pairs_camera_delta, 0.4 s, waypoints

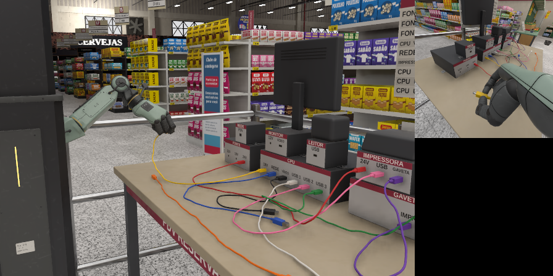R -159 -16 1522, 35 79 50, 72 11 -68, 1, tips 25 42 128, 25 68 130, 8 55 75, -14 52 67. Base. Camera 382, -1 -98 -18

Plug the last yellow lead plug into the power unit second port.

position x=+57 y=+26 z=-31 rotation rx=+0.0 ry=+6.7 rz=+1.1 grip=-1 thumb thumb_x=+0 thumb_y=+11 thumb_z=-5 index index_x=+2 index_y=-9 index_z=-5 middle middle_x=+0 middle_y=+0 middle_z=+0 ring ring_x=+0 ring_y=+0 ring_z=+0
